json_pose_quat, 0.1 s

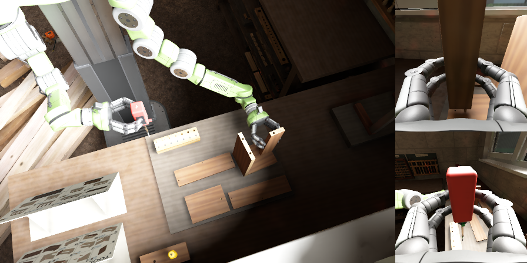R 399 111 1257, 18 97 -17, 98 -18 0, 35, tips 18 -25 146, 18 26 146, -18 27 146, -18 -24 146. L 549 591 988, 99 10 1, 10 -99 -1, 53, tips 19 34 146, 18 -35 146, -18 -35 146, -18 34 146. Base. Camera 901 188 2208, -37 10 -92, 30 95 -2
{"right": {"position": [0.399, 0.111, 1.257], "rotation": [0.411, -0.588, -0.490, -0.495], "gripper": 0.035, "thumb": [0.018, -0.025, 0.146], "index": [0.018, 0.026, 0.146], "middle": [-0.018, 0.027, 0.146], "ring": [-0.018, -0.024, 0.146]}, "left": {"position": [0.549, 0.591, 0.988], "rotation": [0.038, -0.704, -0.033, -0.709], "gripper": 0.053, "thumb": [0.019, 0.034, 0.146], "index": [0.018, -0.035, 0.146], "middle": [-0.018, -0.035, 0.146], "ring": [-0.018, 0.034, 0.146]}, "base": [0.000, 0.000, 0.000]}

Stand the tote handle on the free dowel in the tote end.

{"right": {"gripper": 0.020, "thumb": [0.019, 0.015, 0.124], "index": [0.019, -0.027, 0.114], "middle": [-0.017, -0.025, 0.114], "ring": [-0.017, 0.027, 0.112]}, "left": {"position": [0.548, 0.591, 0.978], "rotation": [0.038, -0.704, -0.033, -0.708], "gripper": 0.038, "thumb": [0.019, -0.007, 0.128], "index": [0.018, 0.021, 0.115], "middle": [-0.018, 0.021, 0.116], "ring": [-0.018, -0.021, 0.116]}}
